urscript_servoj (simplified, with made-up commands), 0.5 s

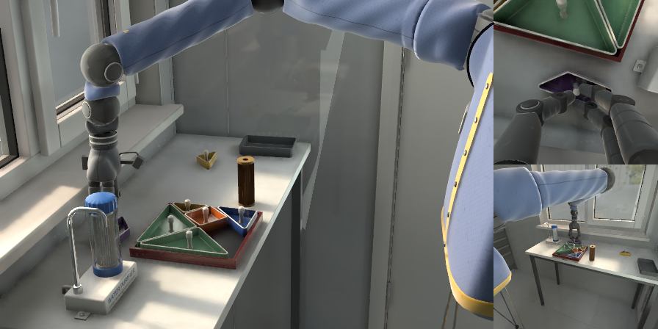R joints 101 30 -114 84 -70 11 47, 884 -199 49, 2 3 -100, -12 99 3, 0, tips 0 -12 176, 15 14 178, -15 4 175. Torso joints 610. Base. Camera 282 1115 746, 20 -91 -37, -98 -20 -2
servoj([1.7559, 0.5238, -1.9966, 1.4643, -1.2174, 0.1932, 0.8247])
rq_move(255)
set_thumb([0.000, -0.012, 0.176])
set_index([0.015, 0.014, 0.178])
set_middle([-0.015, 0.004, 0.175])
set_torso([0.610])
set_base([0.000, 0.000, 0.0000])

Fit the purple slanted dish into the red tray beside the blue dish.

servoj([1.8232, 0.5471, -1.9914, 1.5298, -1.2558, 0.2272, 0.8446])
set_thumb([0.000, -0.004, 0.172])
set_index([0.015, 0.005, 0.175])
set_middle([-0.015, 0.003, 0.175])
set_base([0.000, 0.000, 0.0001])
